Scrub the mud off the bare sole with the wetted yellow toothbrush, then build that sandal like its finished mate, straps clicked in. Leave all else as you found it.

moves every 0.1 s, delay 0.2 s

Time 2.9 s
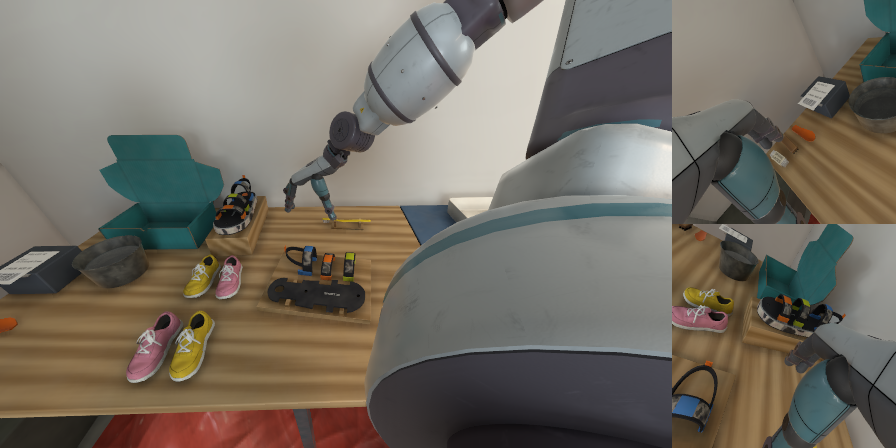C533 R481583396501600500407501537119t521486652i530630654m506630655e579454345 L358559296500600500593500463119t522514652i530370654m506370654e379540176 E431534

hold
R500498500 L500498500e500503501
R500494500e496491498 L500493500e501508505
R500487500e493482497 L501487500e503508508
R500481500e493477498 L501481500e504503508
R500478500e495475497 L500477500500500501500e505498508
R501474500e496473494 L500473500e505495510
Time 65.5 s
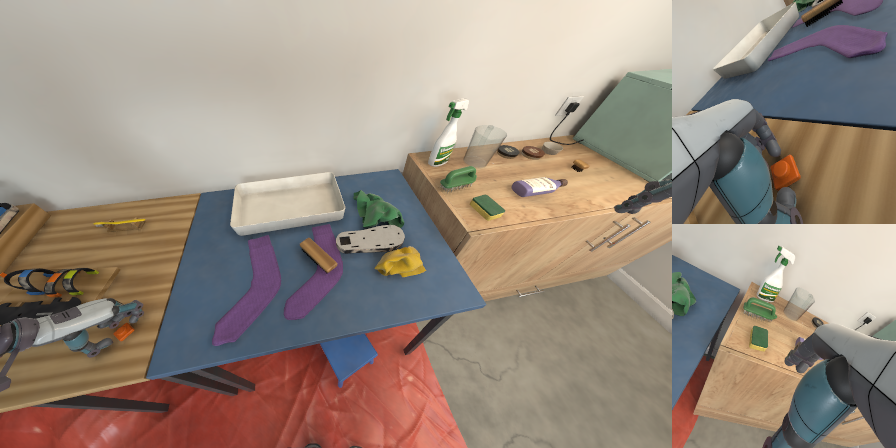C548 R653581317501600500505500600119t521486652i530630654m506630655e629446216 L355662298502600502446503416029t524476633i525408635m508446593e329530197 E503549

Lt500499500i500502500
Lt500496500i500505500
Lt500495500
Lt500495500i501505500
Li501505500
Lt500498500i501505500
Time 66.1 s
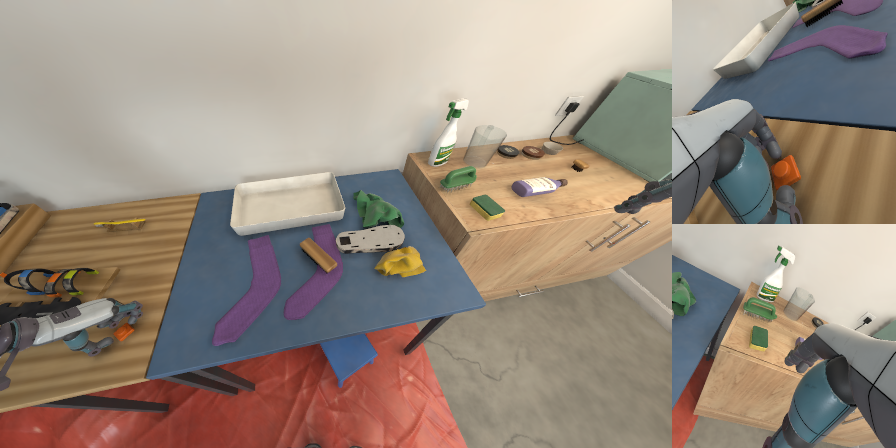C548 R653581317501600500505500600119t521486652i530630654m506630655e629446216 L355662299502600502446503416023t524473633i525412635m508446593e329530197 E503549

Lt500498500i500505500
Lt500497500i500505500
Lt500499500i499500500
Lt500499499i500502499
L500500500t501498498i501503498m500500497
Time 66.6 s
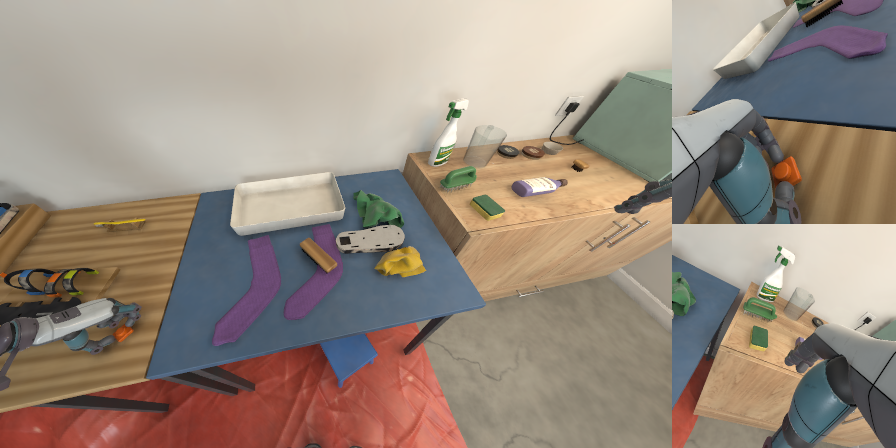C548 R653581317501600500505500600119t521486652i530630654m506630655e629446216 L355662299502600502446503416016t524469634i526418636m508446593e329530197 E503549

L500498500t501497499i501505499m500501496
L501494500i501505499m500500496
L501491500t500496498i501506498m500500496
L500489501t500495498i501507498m500500496
L500487501t499494498i501507497m500500496
L502484502
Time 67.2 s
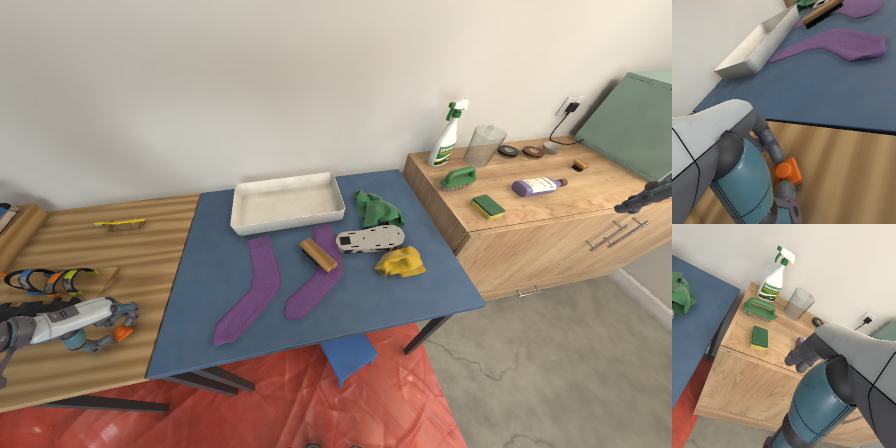C548 R653581317501600500505500600119t521486652i530630654m506630655e629446216 L355660299502600502446503416016t525468634i526418636m508446588e329528196 E503549

L510478506500502500500t500493497i501508496m500500496
L520472512500504500500
L529469517500506500500i501509497m500499497
L535470521500507500500
L538471524500507500500m500499498
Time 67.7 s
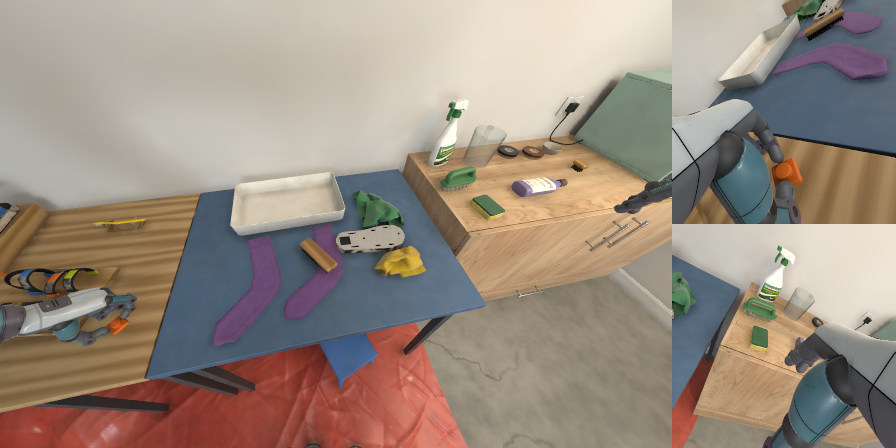C548 R653581317501600500505500600119t521486652i530630654m506630655e629446216 L359649301502600502444503417015t524468634i526418636m508446581e330523195 E503549

L540473525500507499500
L541477526500508499500
L542481526500508499500
L543485527500508500500
L544489528500508500500
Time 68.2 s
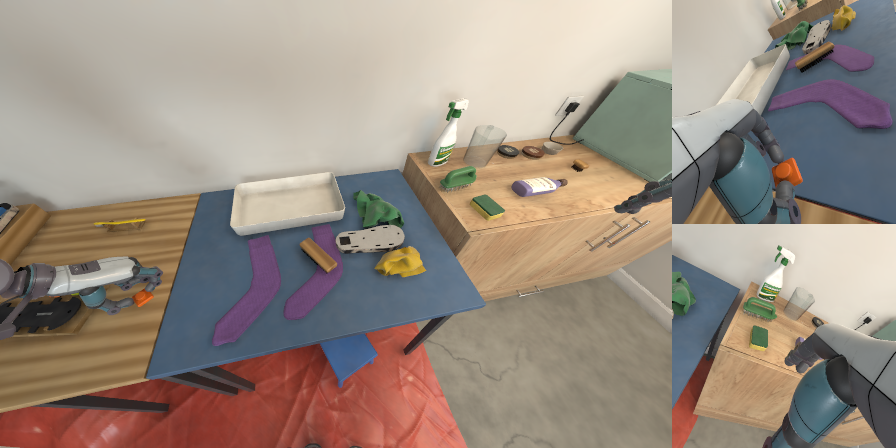C548 R653581317501600499505500600119t521486652i530630654m506630655e629446216 L379634313502600502433502426016t524468634i526419636m508444579e328520205 E503549

L545494529500509499500
L545497530501509499500
L545499530501509499500
L545500529500509500500
L545500529500508500500
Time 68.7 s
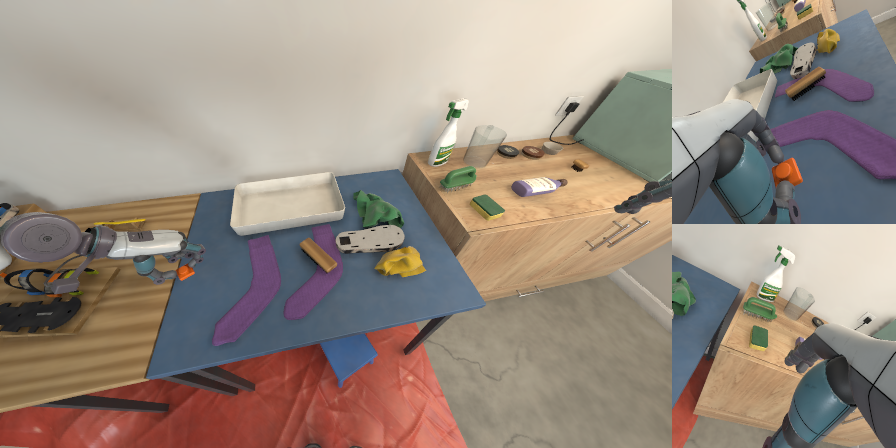C548 R653581317501600499505501600119t521486652i530630654m506630655e629446216 L403629328502600501422503437016t525468634i526419636m508444579e326532224 E503549

L545500529501508500500e510529549
L545501529501509500500e513527550
L546500530501509500500
L546504528500509500500
L545503529500508500500
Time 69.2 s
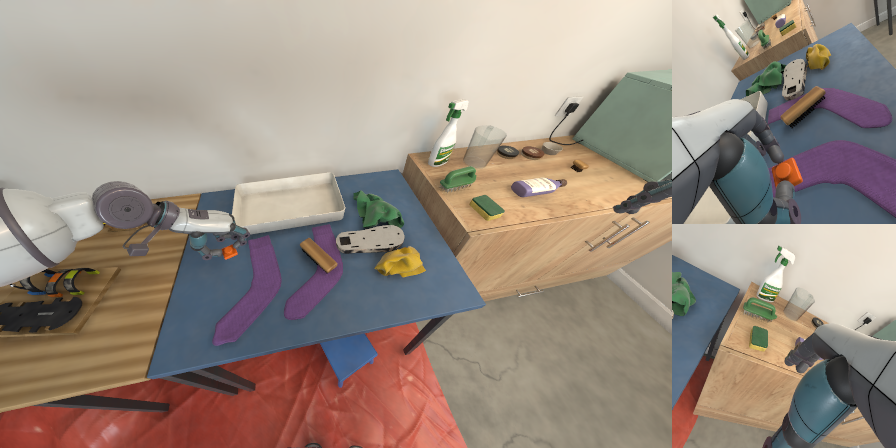C548 R653581318501600500505500600119t521486652i530630654m506630655e629446216 L427629345502600502413503451016t525468634i526419636m508444579e330550250 E503549

L545505528500508499500
L544507528501509499500
L544510527501509500500e531520546
L544512527501508500500
L544515526501508500500
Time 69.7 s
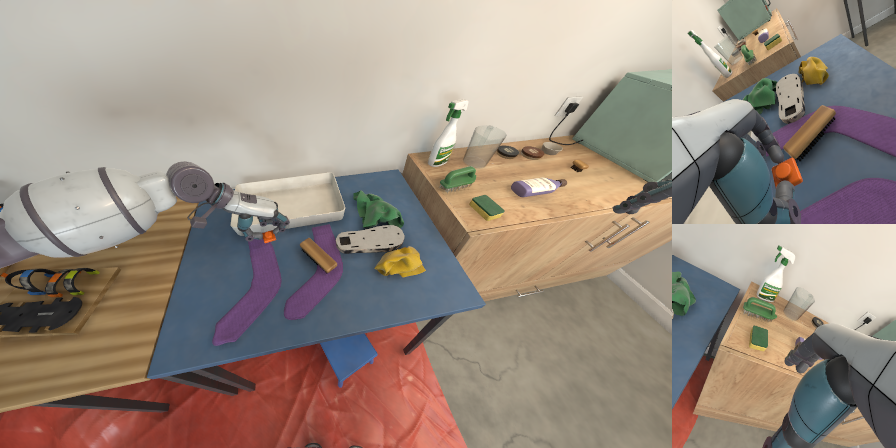C548 R653582317501600499505501600119t521486652i530630654m506630655e629446216 L451632360503600500406503465016t525468634i526419636m508444579e343565276 E503549

L543518525500508500500
L542519525501508500500
L541520524501507500500e539516534
L535520520501506500500e535512529
L528516516501505500500
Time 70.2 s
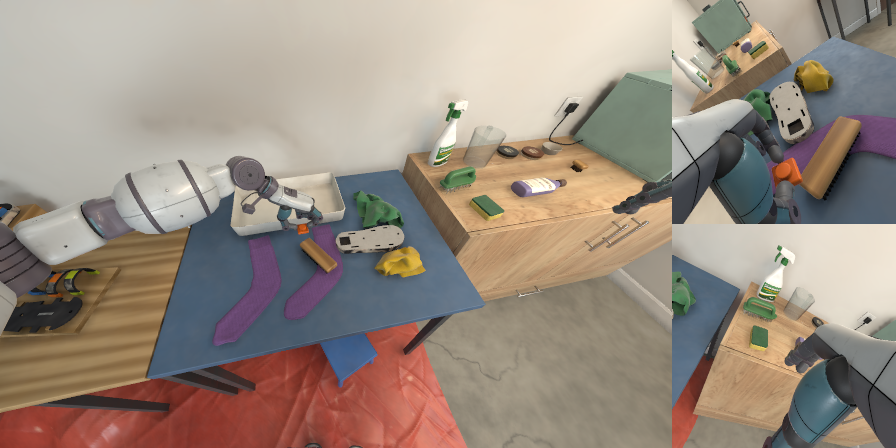C548 R653582318501600499505501600119t521486652i530630654m506630655e629446216 L475641374503600500402503480016t525468634i526419636m508444579e363576298 E503549

L515509509501503500500
hold
L499499500
hold
L503501499500500501500
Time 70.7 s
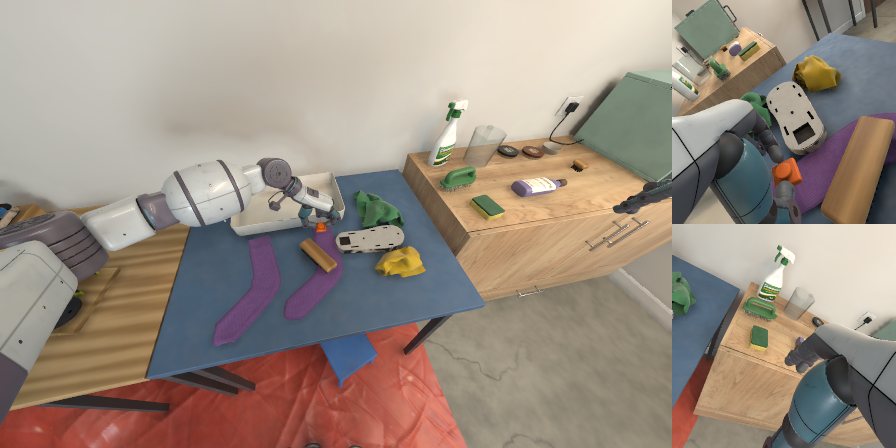C548 R653582317501600499505501600119t521486652i530630654m506630655e629446216 L487647381503600500401503488016t525468634i526419636m508444579e375581307 E503549

L517503494497500504500
L533506489493501506500
L541507487492501508500
L539507487493501508500e536498524
L531506489494501506500
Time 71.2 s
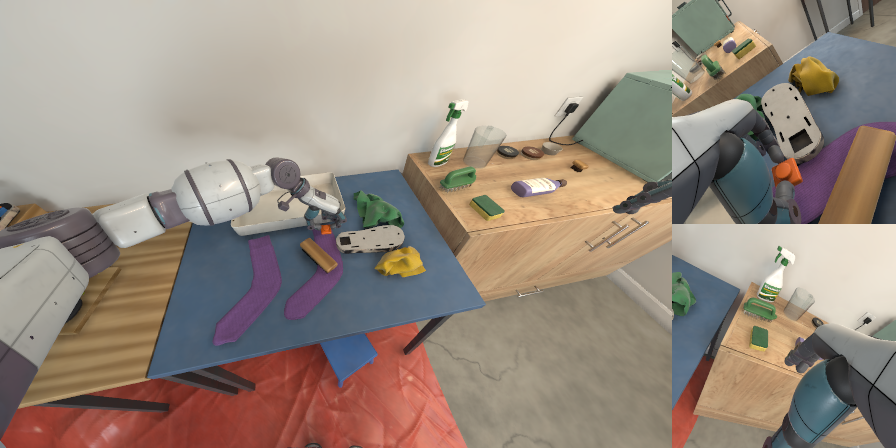C548 R653581317501600500505500600119t521486652i530630654m506630655e629446216 L494649378498600496401498488016t525468634i526419636m508444579e381581312 E503549

L521508492496501505500t499493497i502509495
L510511495498500503500
L503511499
L501508500
L501503501500500499500
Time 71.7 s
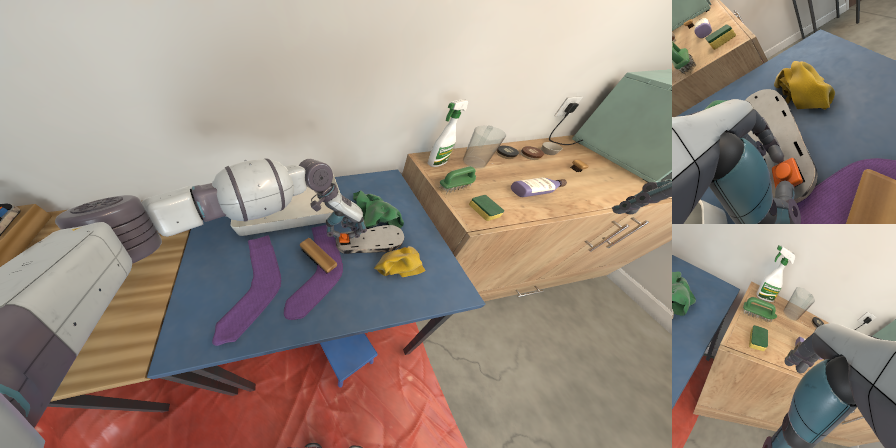C548 R653582318501600499505500600119t521486652i530630654m506630655e629447217 L507653373487598486401486491016t524468634i526419636m508444579e395582320 E503549

L501501502501500499500
L502501502503500498500
L501502501507500496500
L500503499510500495500
L498503498512500493500
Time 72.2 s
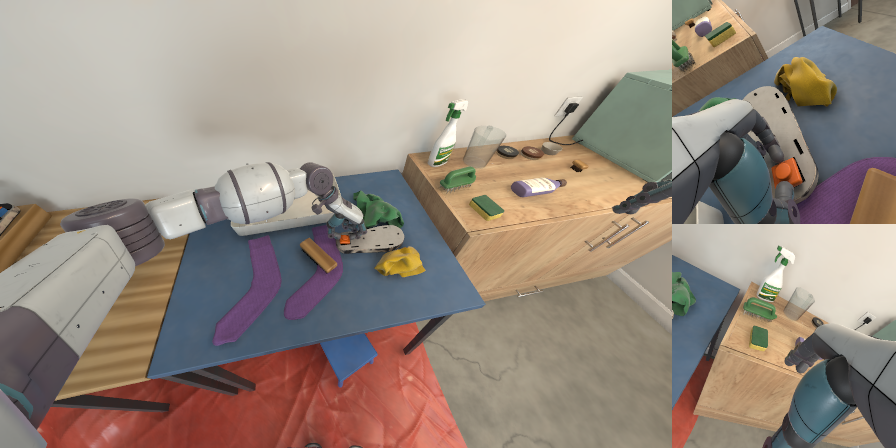C548 R653582318501600500505500600119t521486652i530630654m506630655e629447216 L508656373489599488401488490016t524468634i526419636m508444579e395584319 E503549

L498502498512500492500
L499503498509500494500
L499503499505500497500e492501495
L500503500500500498500
L500503501497500499500
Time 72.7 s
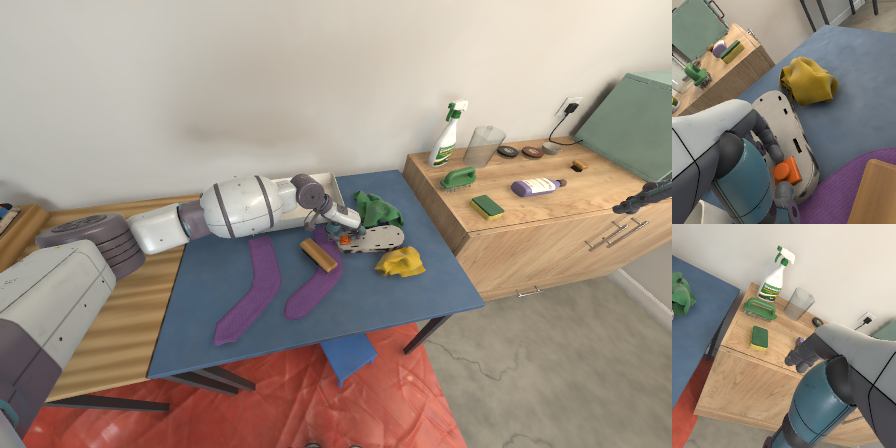C548 R653582318501600500505500600119t521486652i530630654m506630655e630447217 L508657374500600507401500489016t523468634i526419635m508444579e387587313 E503549

hold
L500502500
L500502500499500500500
hold
hold
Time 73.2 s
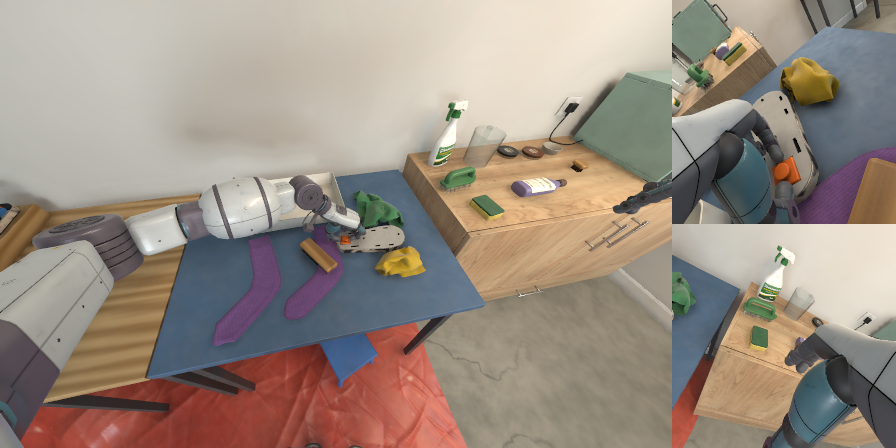C548 R653582317501600500505500600119t521486652i530630654m506630655e629446216 L508657374501600506401502489016t523468634i526418635m508444579e386587313 E503549

Lt501495498i501507498
L499501500t500498499i500502499
Lt500501500i500499500
L499500500
L500500500t500502500i500499500
Lt500502500i500498500
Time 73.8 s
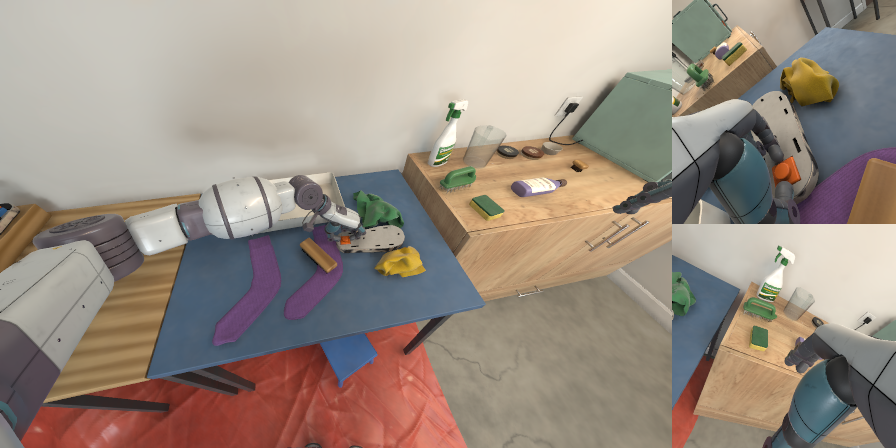C548 R653582317501600500505500600119t521486652i530630654m506630655e629446216 L508657374502600505401502489016t524468634i526418635m508444579e386587313 E503549

Lt500504500i500496500
Lt500506500i499492500m500501504
Lm500500507
Lt501502500i499496500m500500507
L500491499i499498500m500500508
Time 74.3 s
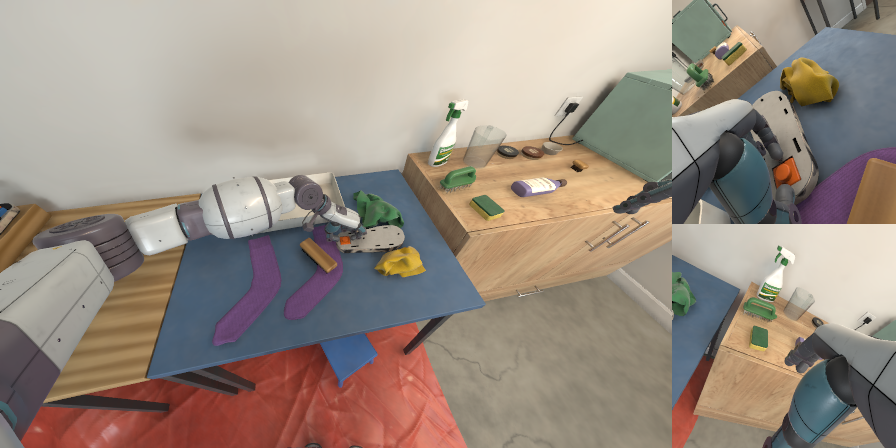C548 R653582317501600500505500600119t521486652i530630654m506630655e629446216 L508657374501600505401502489023t523473634i526413635m508445580e386587313 E503549

L500476498t501498500i499499500m500501506
L500474499i500501500m500501505
hold
L500499499
hold
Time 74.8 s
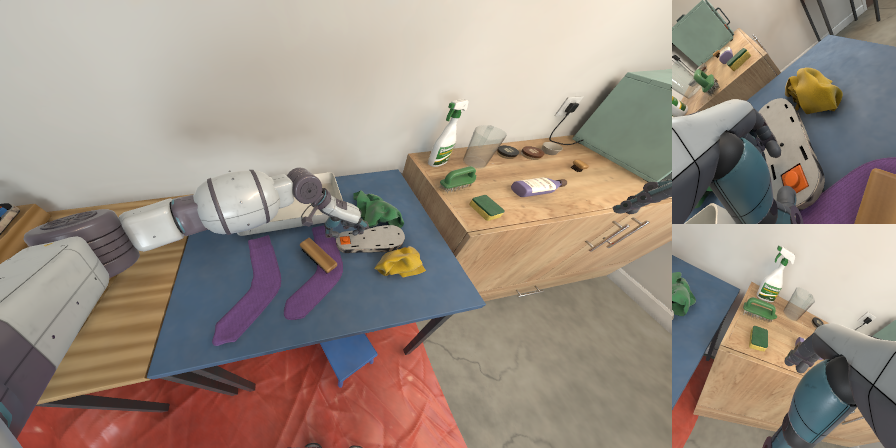C548 R653582317501600500505500600119t521486652i530630654m506630655e629446216 L508650373502600505401502489026t524474634i525409635m508446591e385584313 E503549

hold
Lt500501501i500498503m500500502
Lt500507510i500489513m499498517
Lt501522518i502474518m498482541
Lt499533516i506467513m499446555
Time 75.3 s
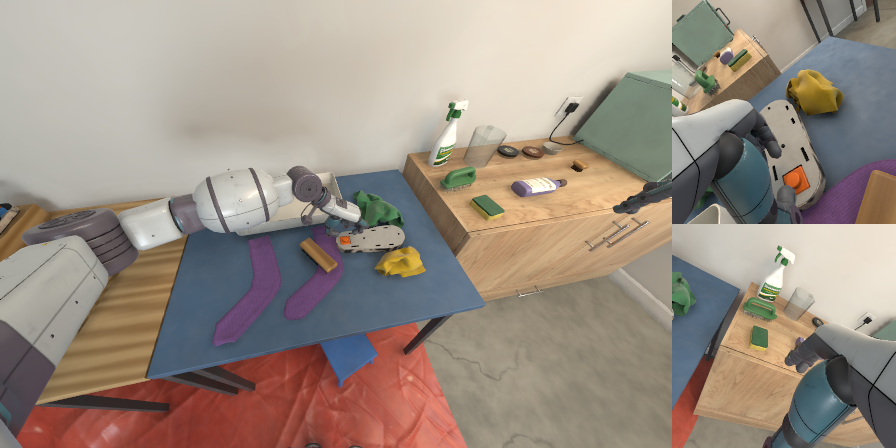C548 R653582317501600500505500600119t521486652i530630654m506630655e629446216 L508649373501600505401502489025t524474634i525410636m508446593e385584313 E503549

Lt500530507i507478505m501436540
Lt497516500i506492500m503446516
Lt497507498i504496499m502472502
Lt498503499m501488500
hold
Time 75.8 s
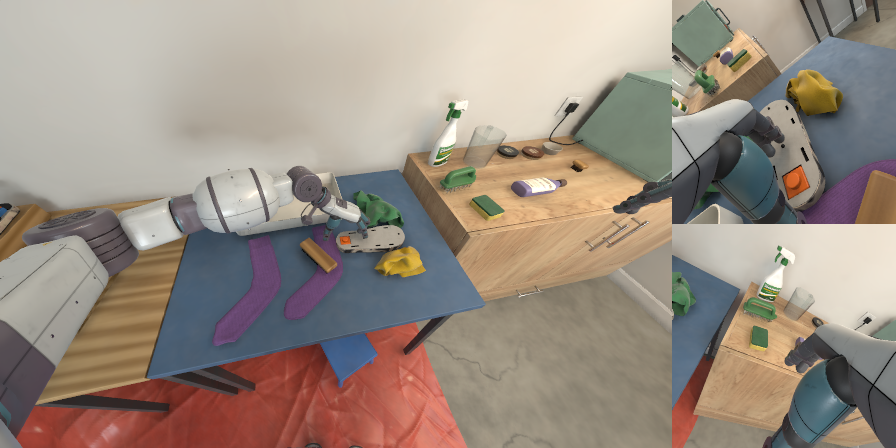C548 R653582317501600500505500600119t521486652i530630654m506630655e629446216 L508650373501600505401502489112t524511653i532374654m508382655e385584313 E503549

Li500499500 E501500
E512499
E535495
E567490
E600484
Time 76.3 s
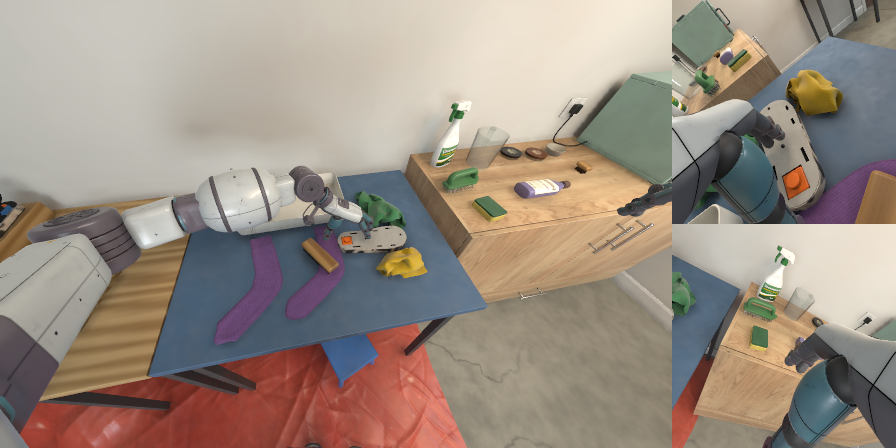C548 R655582314501600500507500600119t521486652i530630654m506630655e629446213 L512650373502600505400502491119t522514652i534370653m509370655e387584316 E504548

E627480
E645477
E654476
E651476
E637478
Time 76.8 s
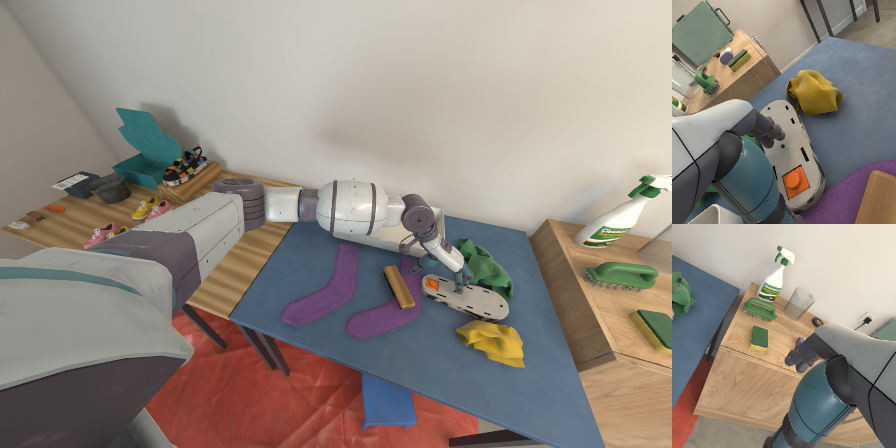C543 R674583213500600499561500579119t521486652i530630654m506630655e597448144 L588651341504600503412502548119t522514652i534370654m509370655e452586363 E538543

E613482
E581487
hold
hold
hold
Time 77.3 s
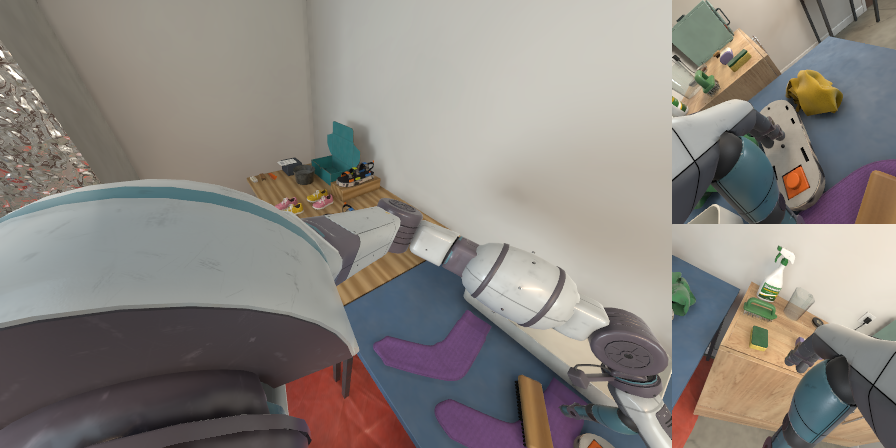C537 R629585111500600499596500527119t521486652i530630654m506630655e525450102 L636653266505600500458502591119t522514652i534370654m509370655e541588364 E575537

hold
hold
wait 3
L492481499t500492502i500505501m500503500
L484463501t500488502i500509501m500506500e494481514
L478461515500497500500t500486501i500510501m500509500e483477524
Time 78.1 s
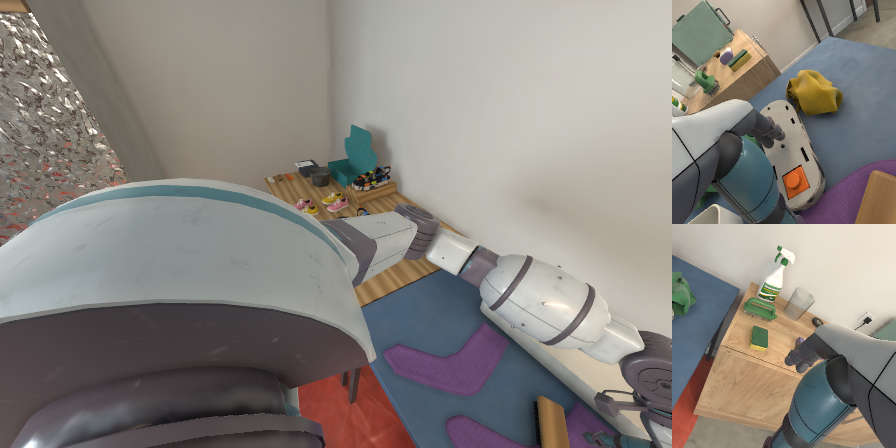C536 R624586106500600499597500522119t521486652i530630654m506630655e520450101 L637653260505600500462502593119t522513652i534370654m509370655e546588362 E577537

L473473531500494501500t499489500i500510500m500510500e470482530
L471485543500492501500t499497500i500504500m500511500e460486533
L473490548500491501500t500498500i500503500m500505500e455486533
L474494550500491501500t500499500i500503500m500505500e453486530
L474495549500492501500t500496500i500501500m500499500e452485527
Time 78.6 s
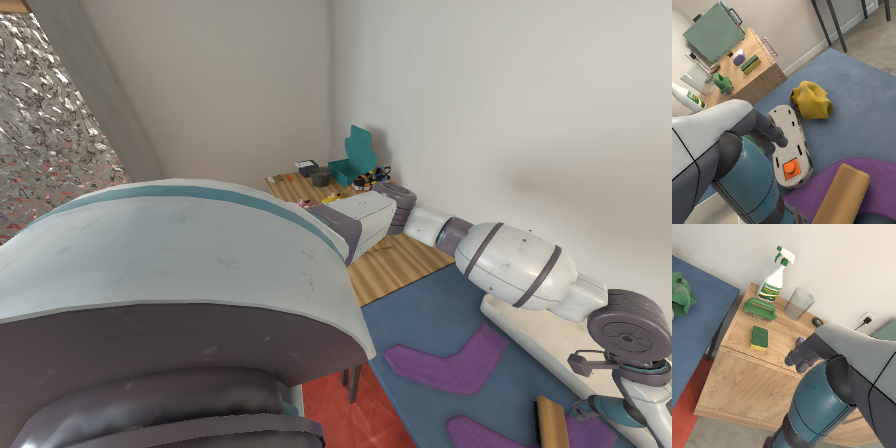C536 R624586106500600499597500522119t521486652i530630654m506630655e520451101 L624638274505600501454502589093t521498654i534384655m509385655e535579375 E577537

L473494548500492501500t500500499m500501500e451484525
L473494549500491501500t500501500e450483523
L474494549500491501500t500497500i500502500m500504500e450481520
L474494549500491501500t500500501m500502500e451480516
L474494549500491501500t500501500e450478514
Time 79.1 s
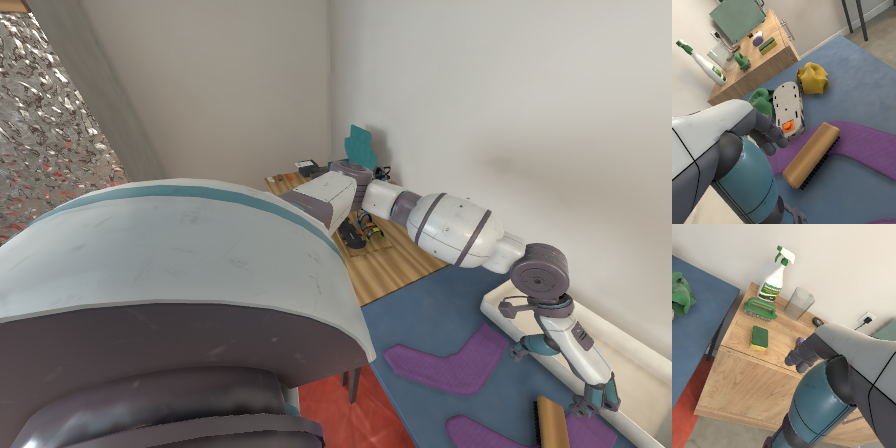C536 R623586106500600499597500522119t521486652i530630654m506630655e520450101 L610634300504600501440502580090t521497653i534386655m509386655e508570390 E577537

L474495549500492501500t500502500
L474494549500492501500
L474494549500491501500
L474494549500491500500
L474494549500491500500
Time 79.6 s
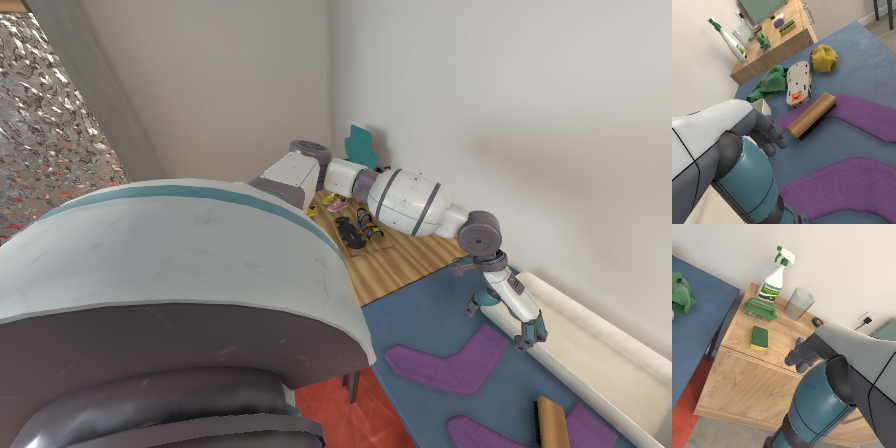C536 R624586106500600499597500522119t521486652i530630654m506630655e520451101 L596631327503600502428501569088t521497653i533388655m509388655e481559397 E577537

L473494549500491501500
L474494549500491501500
L474495549500491501500
L474494550500491500500
L474494550500492500500
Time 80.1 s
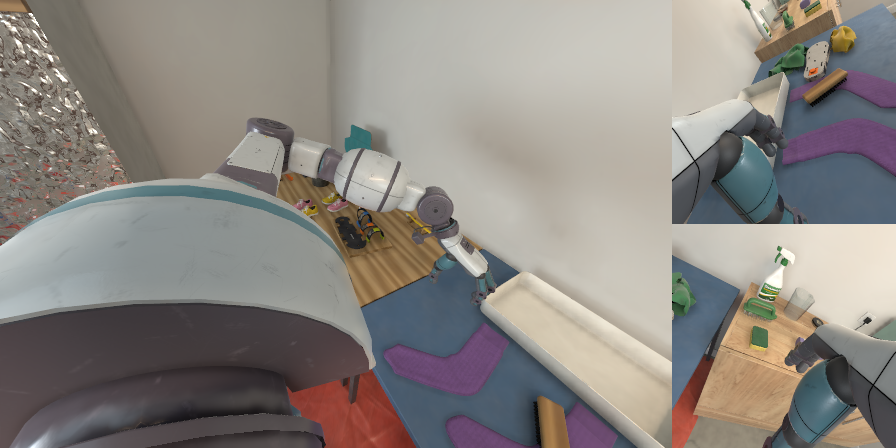C536 R624586106500600499597500522119t521486652i530630654m506630655e520450101 L582628353503600502417501556088t521497653i533388655m509388655e457545397 E577537

L473494549500492501500e470483492
L473495549500491501500
L474494549500491500500
L473496549500491501500
L475493550500491501500
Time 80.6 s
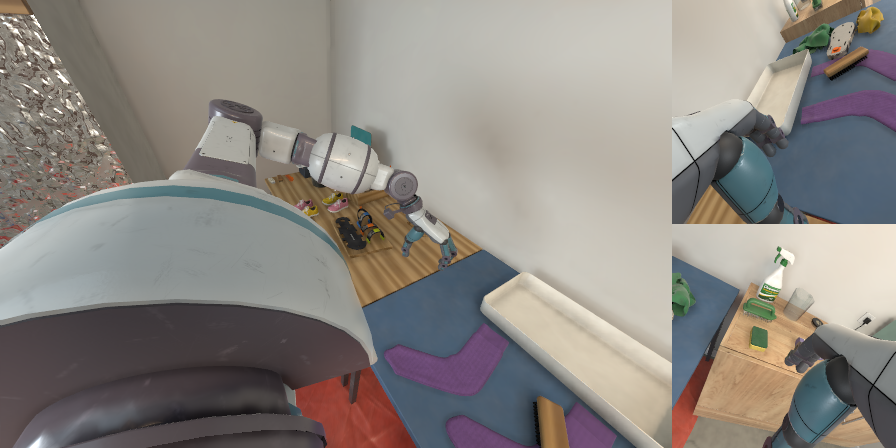C536 R624586106500600499597500522119t521486652i530630654m506630655e520451100 L568626380502600501409502542088t521497653i533388655m509388655e440535393 E577537

L474494549500491501500
L473494549500491500500
L473494549501491500500
L473495549501491501500e487496493
L472497548500491501500e488500494
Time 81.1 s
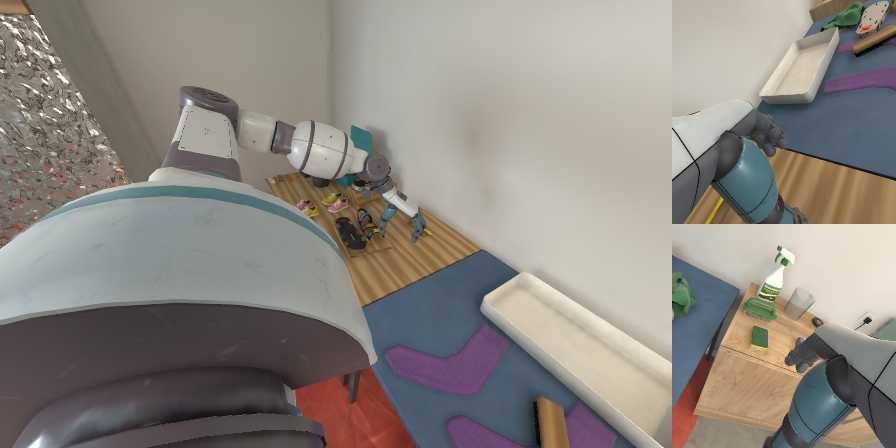C536 R624587106500600499597500522119t521486652i530630654m506630655e520451100 L554623406502600501404501527088t521497653i533388655m509388655e428529388 E577537

L471499548500491500500
L470499547500491500500
L468504546500490501500
L467505545501490501500
L466507543501490500500
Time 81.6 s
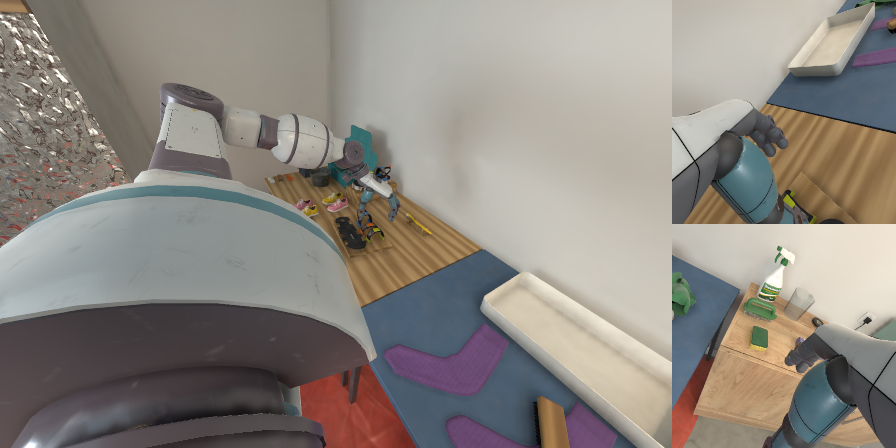C536 R624586106500600499597500522119t521486652i530630654m506630655e520451101 L538621431501600500401501510088t521497653i533388655m509388655e421527385 E577537

L465511542500489500500
L464513541500489501500
L463515539501489501500
L462517537501489500500
L460520534500489500500
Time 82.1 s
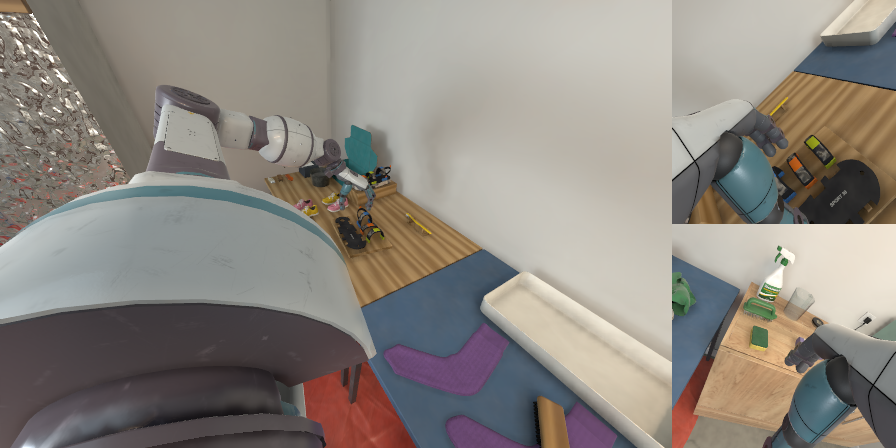C536 R624586106500600499597500522119t521486652i530630654m506630655e520451101 L519626454500600500400500491088t521497653i533388655m509388655e419528383 E577537

L461521532500490501500
L466520528501491501500
L473516522501493500500
L485510512500496500500
hold
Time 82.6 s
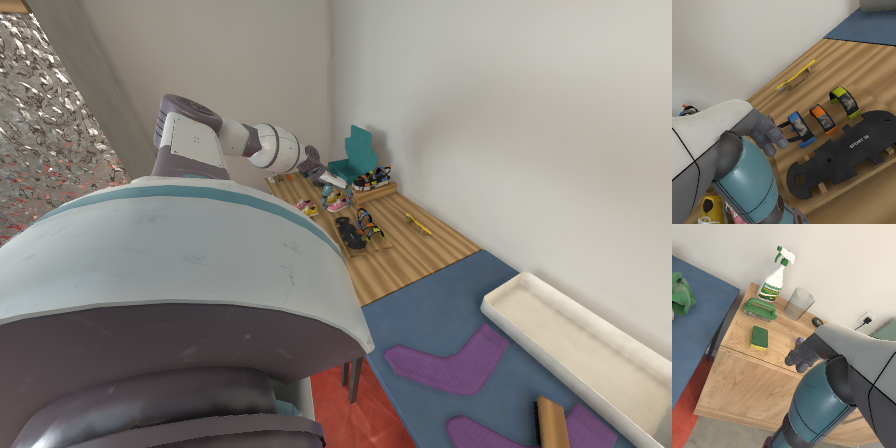C536 R624586106500600499597500522119t521486652i530630654m506630655e520451100 L499637471500600500404500472088t521497653i533388655m509388655e418533383 E577537

L500500499501500501500
hold
hold
L512508488
L523516476
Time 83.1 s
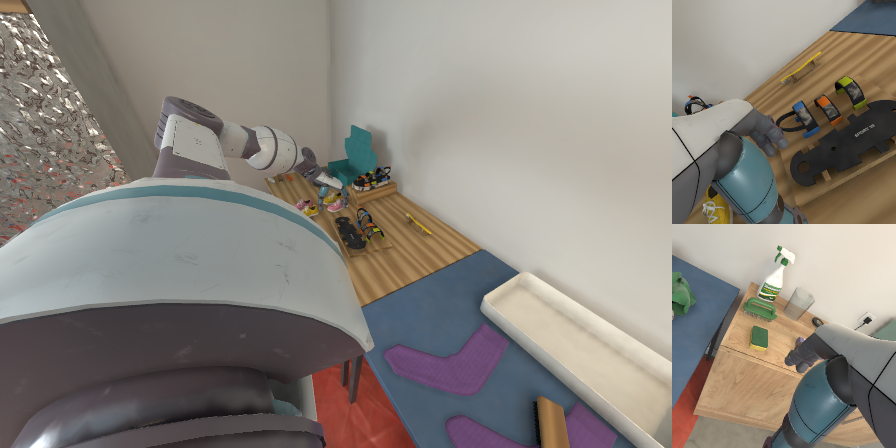C536 R624586106500600499597500522119t521486652i530630654m506630655e520451101 L497638473500600500405500470088t521497653i533388655m509388655e418534384 E577537

L530520468500501500500
L530520468
L524522473
L516525482
L507528491
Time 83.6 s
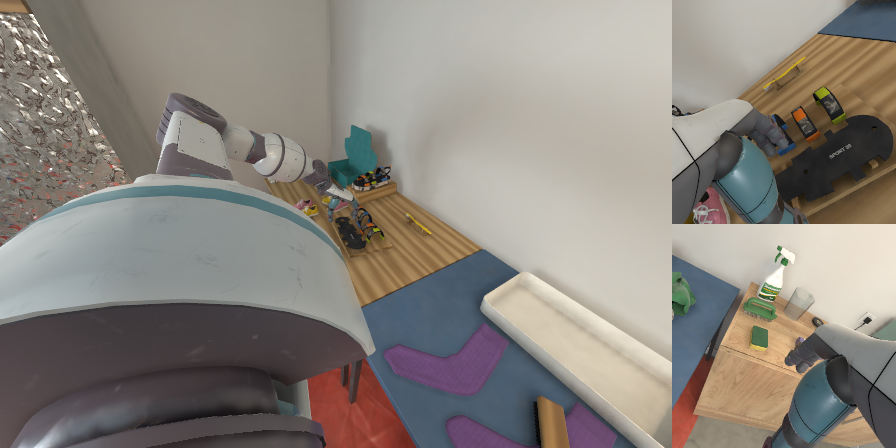C536 R624586106500600499597500522119t521486652i530630654m506630655e520451101 L509647460500600500404500471088t521497653i533388655m509388655e419532384 E577537

L503527497
L501516500
L501506501m500498500
hold
Lm500497500
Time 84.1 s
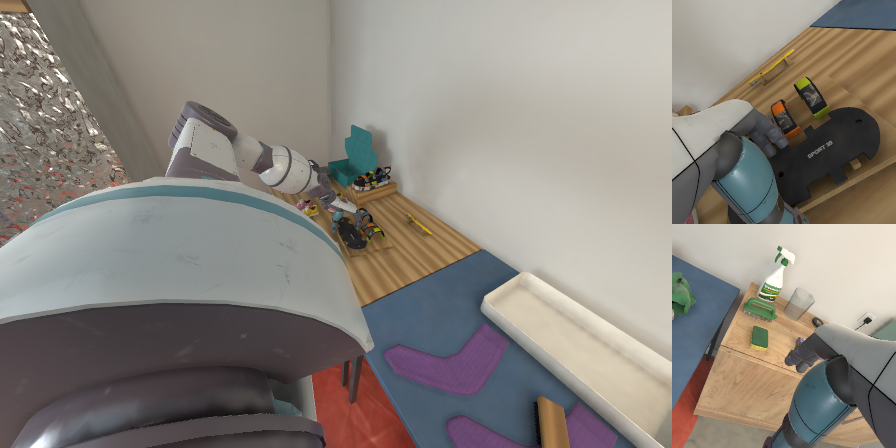C536 R624586106500600499597500522119t521486652i530630654m506630655e520451100 L512658456501600500404501471088t521497653i533387655m509390655e423537386 E577537

hold
L500500500
hold
E498501
E480505
E450512
Lm500501500 E415520
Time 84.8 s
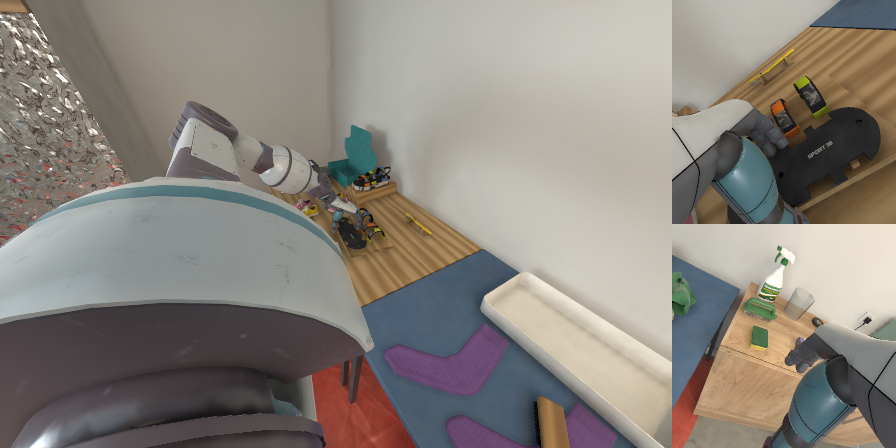C536 R624586106500600499597500523119t521486652i530630654m506630655e520451101 L512658456500600500404500471089t521497653i533388655m509387655e423537387 E577537

E386527
E371531
E373531
E391527
E423519
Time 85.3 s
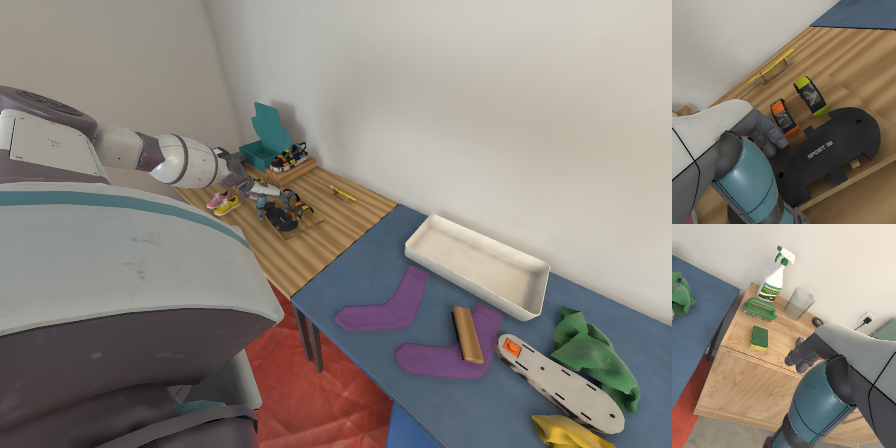C542 R664584171500600499579500561119t521486652i530630654m506630655e573449122 L416656442500600500425500433088t521497653i533388655m509388655e365535341 E552543

hold
hold
hold
hold
hold
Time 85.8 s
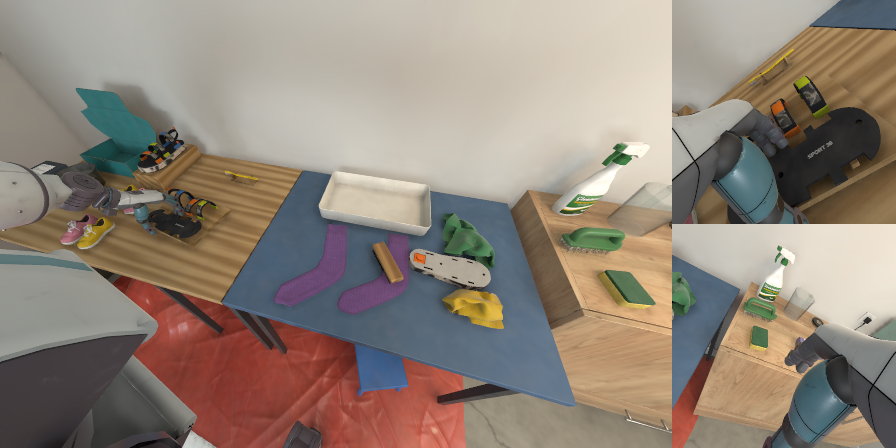C548 R675582241501600499548500587119t521486652i530630654m506630655e609447161 L340654393500600500457500410088t521497653i533388655m509388655e332533281 E529549

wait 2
Lt500498500i500502500m500503500
Lt500494500i500506500m500507500
Lt500491500i500509500m500510500
Lt500489500i500510500m500511500
Lt500501500i500499500m500500499
Lt500496500i499500500m500499500
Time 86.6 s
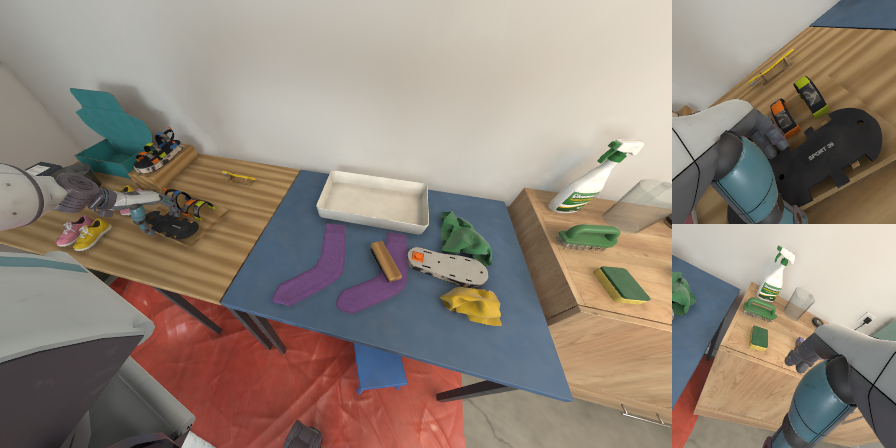C548 R675582243501600499548500588119t521486652i530630654m506630655e610447162 L339654392500600500458500409077t521492653i533393655m509394655e332533280 E529549

Lt501490500i500503500m500502499
Lt501487500i500506500m500506500
L500492500m500506499
L500477500t501487499i499509499m500508499
L501466501
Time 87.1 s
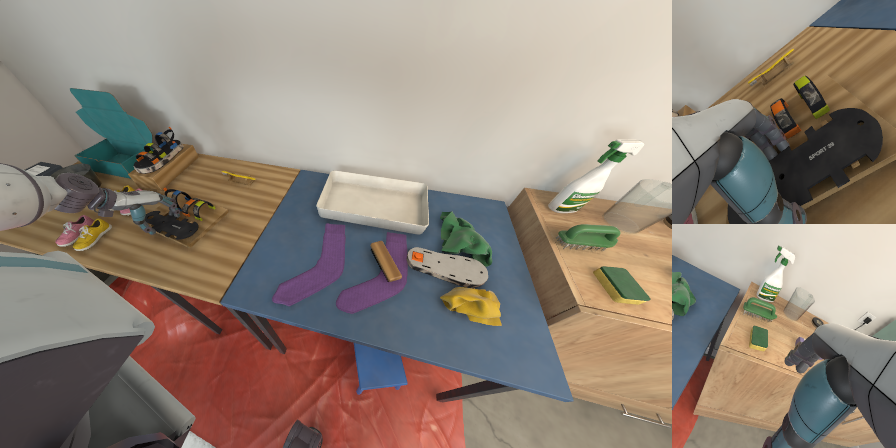C548 R675582243501600499548500588119t521486652i530630654m506630655e610447162 L339654392500600500458500409073t521489654i534393655m509396654e332533280 E529549

L504463504t500487499
L510464511i500507500
L516465520
L523466528
L528468534
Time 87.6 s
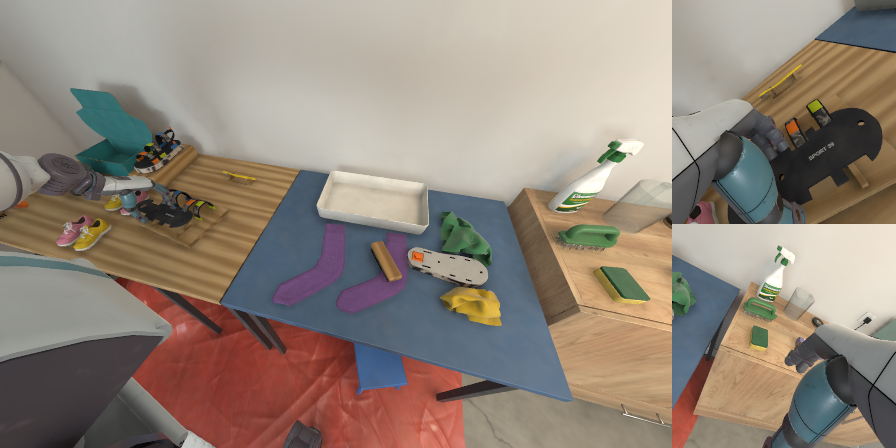C548 R675582243501600499548500588119t521486652i530630654m506630655e610447162 L340638395500600501458500409070t521488653i533396654m509399654e331525276 E529549

L531470536
L534471535500499500500
L538473531
L544477526
L549482518
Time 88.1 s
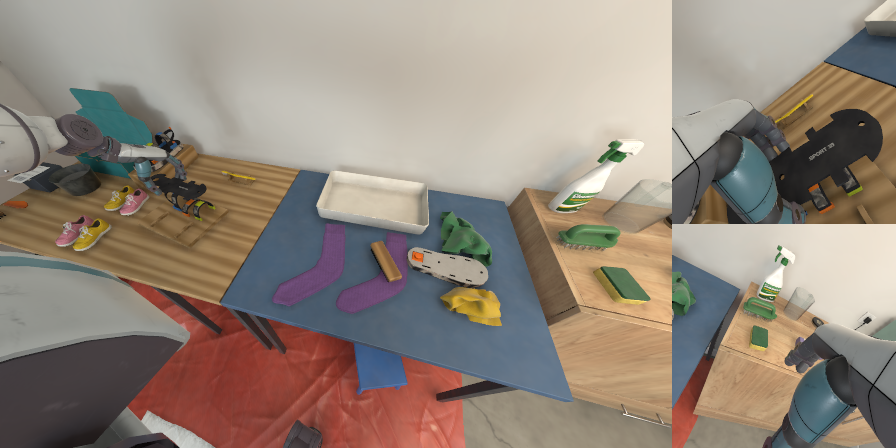C548 R675582243501600499548501588119t521486652i530630654m506630655e610447162 L355621411500600500459500409070t521488653i534396654m509399654e335522285 E529549

L554489508500499499500
L555495499
L556500491
L555504486
L554506483500499500500t502487499
